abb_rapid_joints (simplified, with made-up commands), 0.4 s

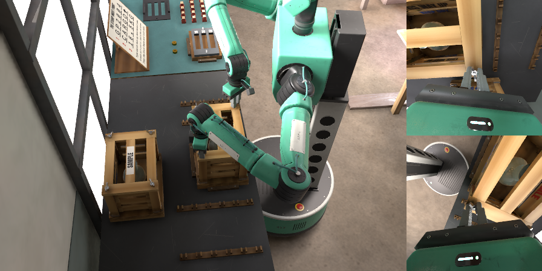R joints 117 -12 -97 108 -68 70 -24, 292 181 211, 0 0 -100, 66 75 0, 13. L joints 112 90 -102 126 96 -98 35, 399 449 211, -1 0 -100, 4 100 0, 13. Torso joints 603. Base. Camera 273 1384 1472, 8 -63 -77, -99 -11 -2
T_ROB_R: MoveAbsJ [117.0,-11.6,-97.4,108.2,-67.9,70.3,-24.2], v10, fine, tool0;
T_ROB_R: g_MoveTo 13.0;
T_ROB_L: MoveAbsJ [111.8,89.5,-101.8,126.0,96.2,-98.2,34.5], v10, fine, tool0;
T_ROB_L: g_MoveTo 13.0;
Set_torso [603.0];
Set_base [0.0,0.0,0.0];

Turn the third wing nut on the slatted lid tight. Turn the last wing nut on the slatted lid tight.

T_ROB_R: MoveAbsJ [121.5,-12.2,-100.0,108.2,-63.9,66.0,7.9], v50, fine, tool0;
T_ROB_R: g_MoveTo 6.4;
T_ROB_L: MoveAbsJ [109.3,89.4,-99.2,125.9,96.2,-98.3,-2.3], v30, fine, tool0;
T_ROB_L: g_MoveTo 0.1;
Set_base [-0.2,0.1,0.0];
